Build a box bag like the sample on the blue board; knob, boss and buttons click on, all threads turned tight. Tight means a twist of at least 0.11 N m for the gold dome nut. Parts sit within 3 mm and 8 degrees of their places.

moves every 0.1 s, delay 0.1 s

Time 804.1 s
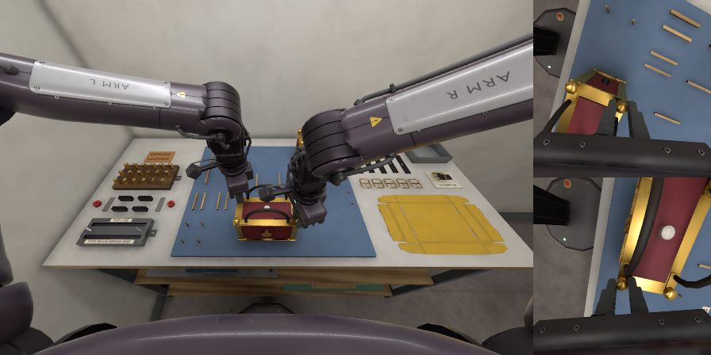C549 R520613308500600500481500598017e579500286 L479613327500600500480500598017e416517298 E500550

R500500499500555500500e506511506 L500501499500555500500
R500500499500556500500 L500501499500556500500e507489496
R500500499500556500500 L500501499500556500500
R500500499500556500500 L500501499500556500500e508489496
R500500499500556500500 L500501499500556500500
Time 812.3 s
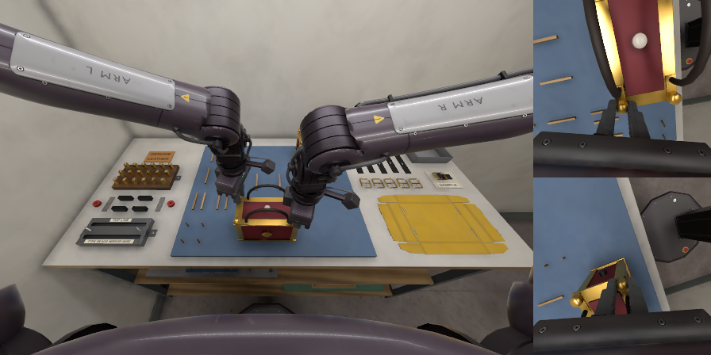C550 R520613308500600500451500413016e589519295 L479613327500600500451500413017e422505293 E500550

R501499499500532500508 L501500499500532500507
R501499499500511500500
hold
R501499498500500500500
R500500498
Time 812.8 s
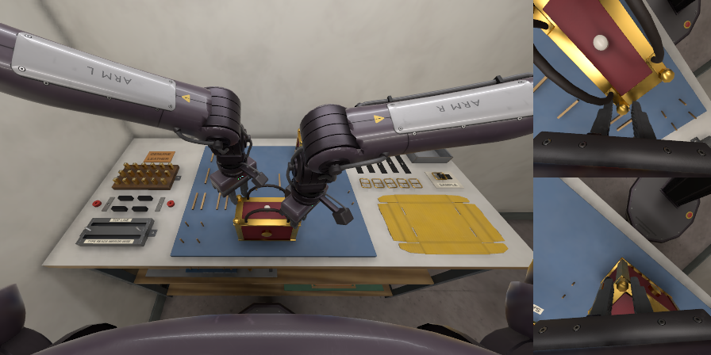C550 R520613308500600500428500430024e589520296 L479613327500600500428500430027e422505293 E500550

R499500499500496500500 L500499499500496500500
R499498499500476500500e497494499 L499498499500477500500
R499496499500455500500 L499497499500455500500
R500493499500446500500 L499494498500446500500
R500491498500444500500e498488494 L500490499500445500500
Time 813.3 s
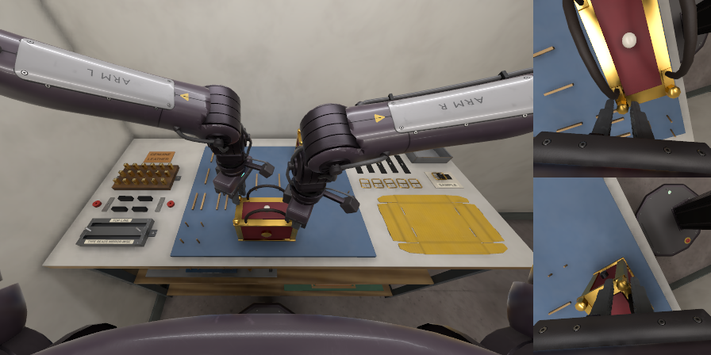C550 R520612308500600500477500403024e588518294 L479612327500600499477499403024e419509295 E500550

R500489498500444500500e497485492 L500488499501444500500
R500488499500444500500e497487493 L500489498501444500500
R500489499501445500500e498488493 L500489498500445500500
R500490499501445500500e498488493 L500489500500445500500
R500494499500444500500e497490495 L500494500500444500500
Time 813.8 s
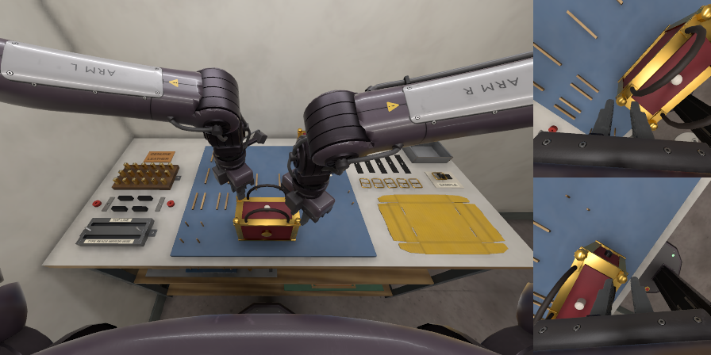C549 R520606308500600500575500433024e587510290 L479606327500600500574500433024e415512296 E500550

R500498499500444500500e496492496 L500498499500444500500e500505503
R500499499500445500500 L500500499500445500500e502500501
R500499499500445500500 L500499498500445500500
R500499499500444500500 L500499498500444500500e502500501
R500500499500444500500 L500501499500444500500e503498500
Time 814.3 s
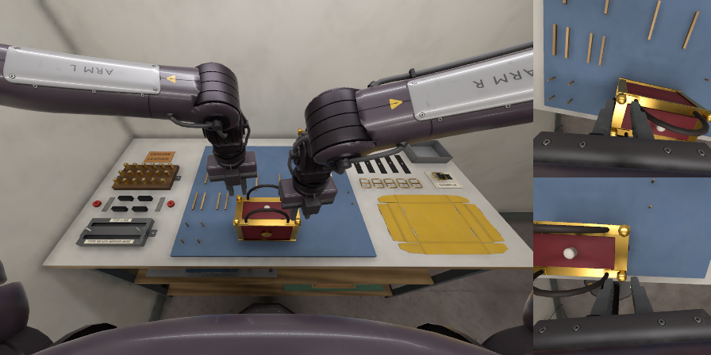C550 R520605308500600500594500534024e585505287 L479605327500600500594500534024e414514296 E500550

R500504499500444500500 L500504499500445500500
R500508499500444501500e492494499 L500508499500445500500e502507505
R499510499500445501500e491494499 L500510499500444500500e503504504
R500510499500445500500e491496501 L500510499500444500500e501508505
R500510498500444500500e491497501 L500510498500444500500e499514507
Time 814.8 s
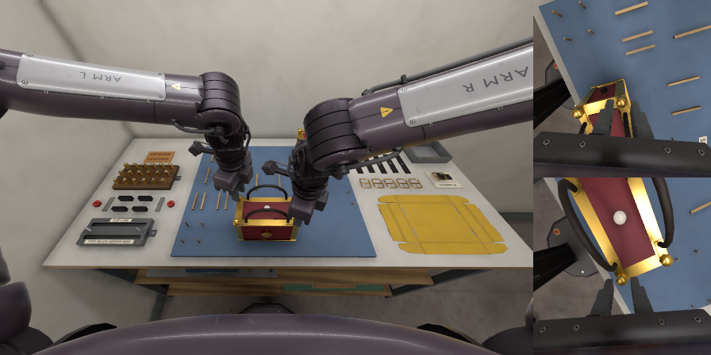C550 R520610308500600499516501599024e581502286 L479610327500600500516500599024e415517298 E500550

R500509499500444500500e490495500 L500509499500444500500e502507504
R500506499501445500500e490494498 L500506499500445500500e502503503
R500502499501449501500e492493497 L500502499500449500500e500506503
R500500498500468500500 L500500498500468500500
R500500499500489500500 L500500498500489500500
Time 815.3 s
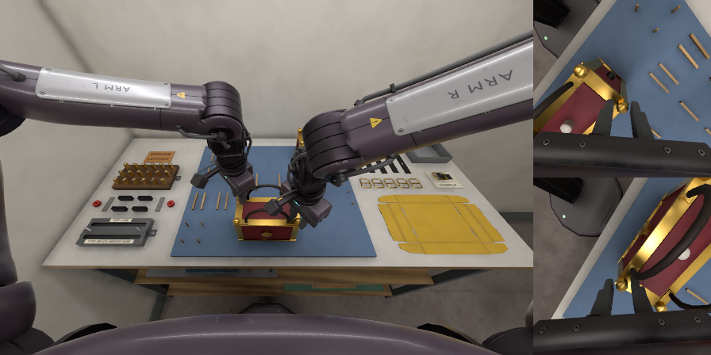C549 R520613308500600500431500573024e577498285 L479613327500600500431500573024e414520299 E500550

R500500499
hold
R500499499500500500485 L500499499500500500486
hold
R500499499500504500500 L500498500500504500500
R500500499500524500500 L500499500500524500500
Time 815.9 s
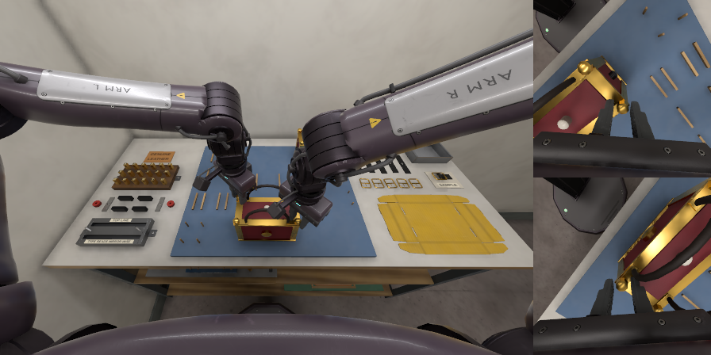C550 R520613308500600500431500572024e577498285 L479613327500600500431500572024e414520299 E500550

R500500499500544500500 L500500499500544500500e504492498
R500500499500552500500 L500500499500552500500
R500500499500554500500 L500500499500554500500
R500500499500555500500e505510506 L500501499500554500500e506489497
R500500499500555500500 L500501499500554500500
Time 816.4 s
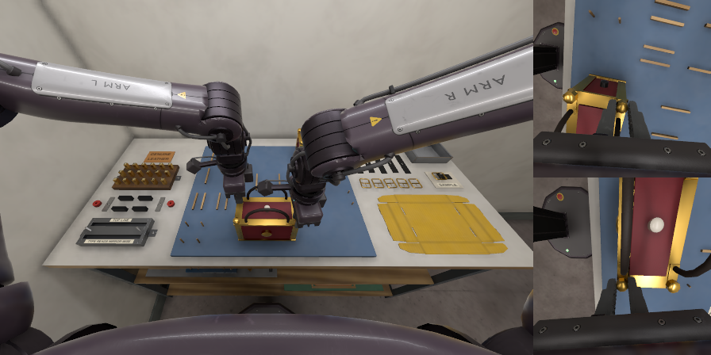C549 R520613308500600500499500600016e580503288 L479613327500600500500500600017e416517298 E500550

R500500499500554500500 L500501499500555500500
R500500499500554500500e505509505 L500501499500555499500e507489496
R500500499500555500500 L500500500500554499500
R500500499500555500500 L500500500501554500500
R500500499500554500500e504509505 L500500500501555500500e509489496
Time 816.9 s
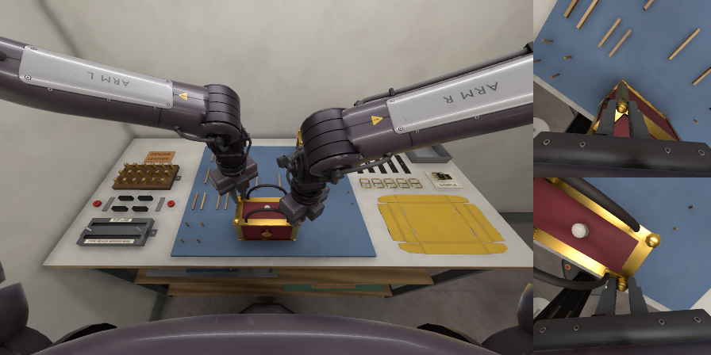C549 R520613308500600500591500541016e584509292 L479613327500600499591500541017e419509295 E500550

R500500499500554500500 L501500499501555500500
R500500499500555500500 L501500499501554500500e505496499
R500500499500554500500 L501500499500555500500
R500500499500554500500e503508503 L501500499500555499500e500502501
R500500499500554500500 L501500499500555499500
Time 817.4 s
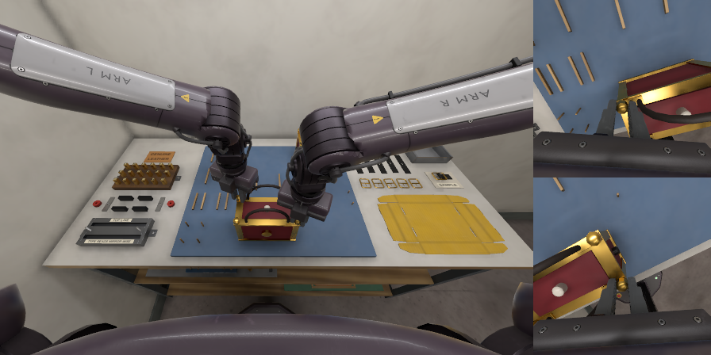C549 R520613308500600500581500442016e586514293 L479613327500600500581500442017e422506293 E500550

R500500499500555500500 L500500498500555500500e500502502
R500500499500555500500 L500500499500555500500
R500500499500555500500e502507503 L500500499500555500500e500502502
R500500499500551500500 L500500499500551500500
R500500499500532500500 L500500499500532500500
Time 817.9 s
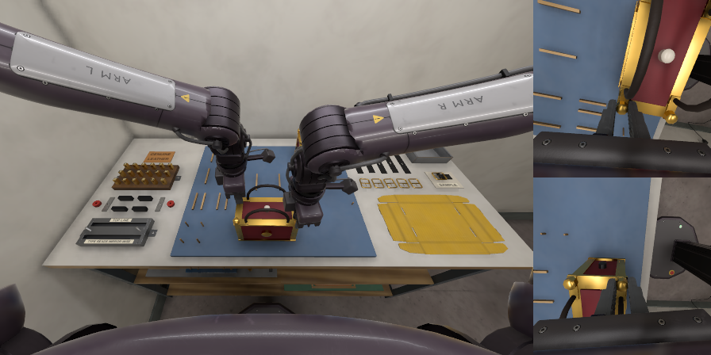C549 R520613308500600500501500400017e588517295 L479613327500600500501500400017e422506294 E500550

L500500499500512500500
R500500499500502500500
hold
R500500499500503500500 L499500499500502500500
R500500499500515500500 L499500499500514500500e497505503
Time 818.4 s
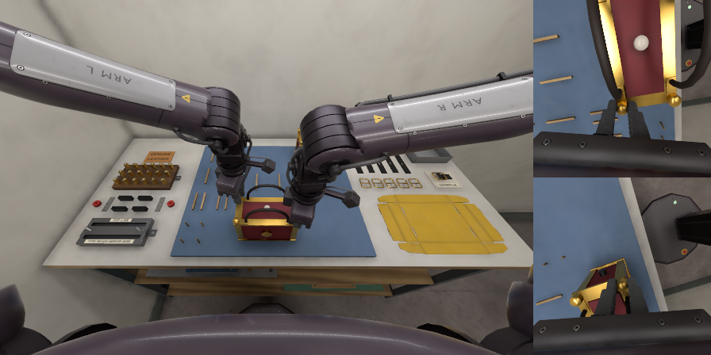C549 R520613308500600500472500404017e588519295 L479613327500600500472500404017e423505293 E500550

R499500499500525500500e498498500 L499500499500525500500e496507504
R499500499500519500500 L500500499500519500500
hold
hold
R500500499500500500510 L500499499500500500510
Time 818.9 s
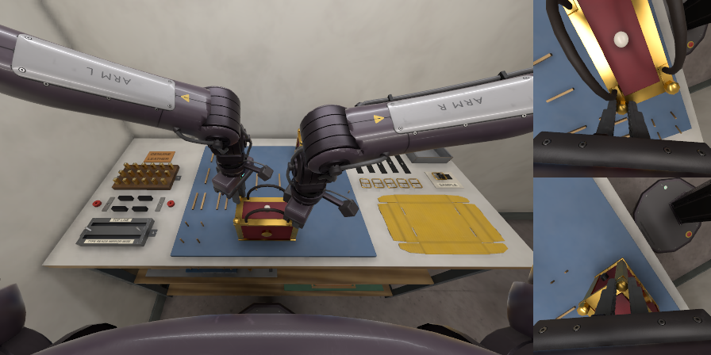C549 R520613308500600500449500414016e588518295 L479613327500600500449500414017e422506294 E500550

R500500499500500500508 L500499499500500500507
hold
hold
hold
L500500499
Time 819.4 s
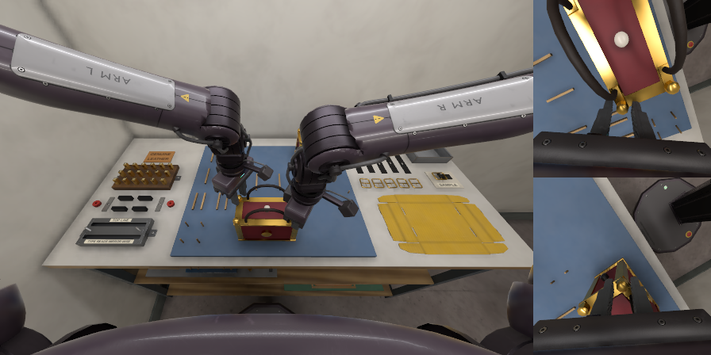C550 R520613308500600500449500414024e588518295 L479613327500600500449500414024e422506294 E500550

hold
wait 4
R500494499 L500494499
R500487499500500500540e500492495 L499487499500500500540
R503479498500500500540e502481488 L496479498500500500540
R509473498500500500540e507478482 L491472498500500500540
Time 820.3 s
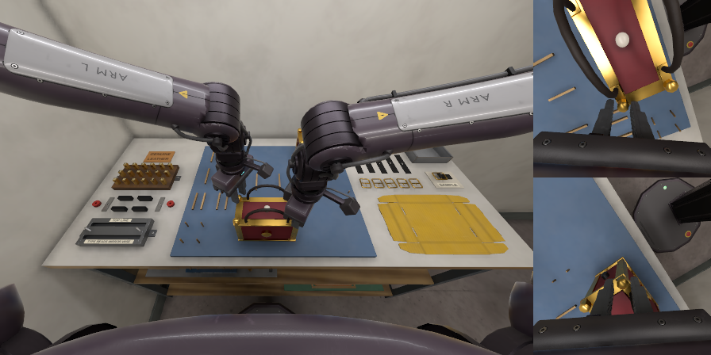C550 R520610308500600500449500414024e588517293 L479610327500600500449500414024e421505292 E500550

R522471499500500500540e520484475 L478471498500500500540
R536472499500500500540e528486466 L464472499500500500531e470496480
R545473499500500500536e533490462 L456473500e464502479
R548474499e531494460 L452475500e468500476
R547476498e526496460 L452476499
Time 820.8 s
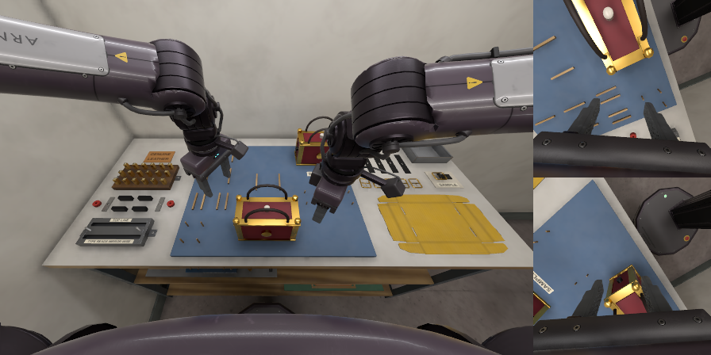C549 R537594308499600500449499414069e605507272 L462594328500600500449500414070e404501279 E500550

R544477499e522501466 L456477499
R538480499 L463481499
R530485499 L471485500
R520490500 L480490500
R512494500e500498494 L488494500
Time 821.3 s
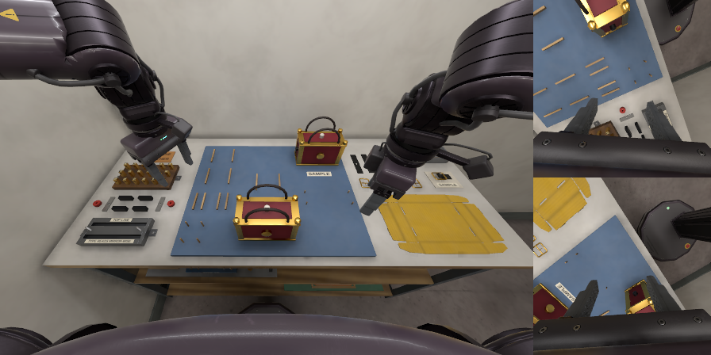C549 R558584308499600500449499414070e614510259 L441584328500600500449500414070e395500269 E500550

R506497499 L494497499
hold
R500499499
L500499499
hold
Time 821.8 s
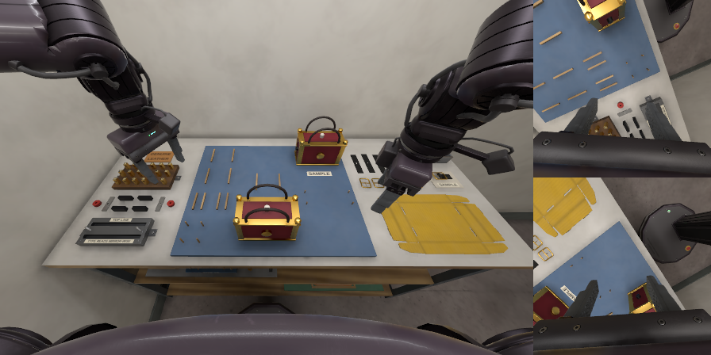C549 R560582308500600500449499414070e614509257 L439582328500600500449500414070e395500268 E500550

hold
hold
hold
hold
hold
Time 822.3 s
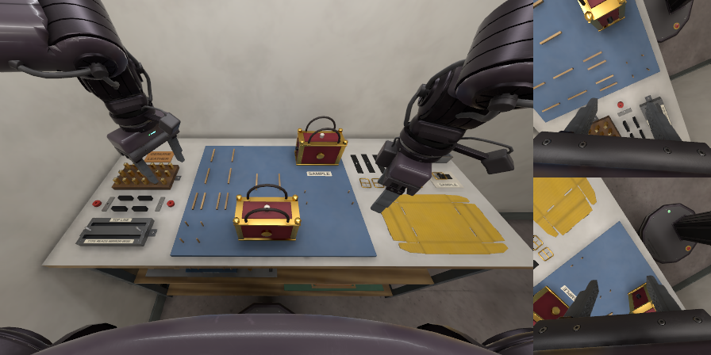C549 R560582308500600500449500414070e614509257 L439582328500600500449500414070e395500268 E500550

hold
hold
hold
hold
hold
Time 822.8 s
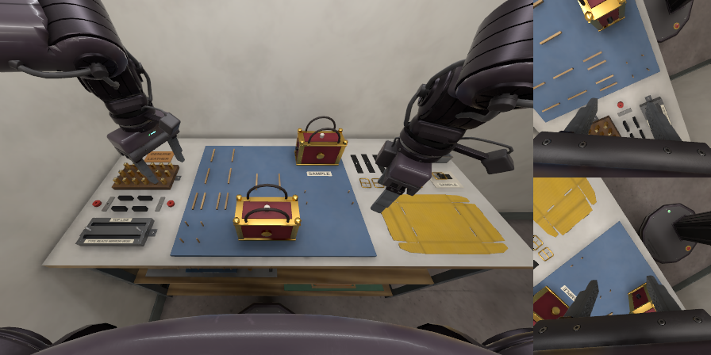C549 R560582308500600500449500414070e614509257 L439582328500600500449500414070e395500268 E500550

done
